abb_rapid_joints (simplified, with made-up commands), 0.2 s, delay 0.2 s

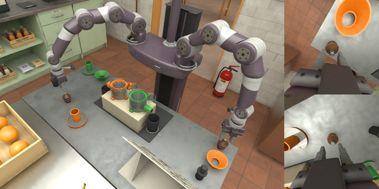R joints 21 60 23 56 0 41 -13, 530 -364 125, -1 0 -100, -12 -99 0, 44. L joints 80 45 37 85 1 13 -53, 126 557 89, 0 1 -100, 47 -88 0, 42. Torso joints 825. Base. Camera 859 563 903, -56 -47 -68, -67 74 4
T_ROB_R: MoveAbsJ [20.5,60.3,22.7,56.1,-0.1,41.3,-13.3], v10, fine, tool0;
T_ROB_R: g_MoveTo 44.0;
T_ROB_L: MoveAbsJ [80.1,45.2,36.5,84.9,0.9,13.0,-52.8], v10, fine, tool0;
T_ROB_L: g_MoveTo 41.7;
Set_torso [824.6];
Set_base [0.0,0.0,0.0];

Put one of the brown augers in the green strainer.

T_ROB_L: MoveAbsJ [80.1,46.1,36.7,84.3,1.0,12.3,-52.9], v20, fine, tool0;
Set_base [0.0,0.1,0.0];
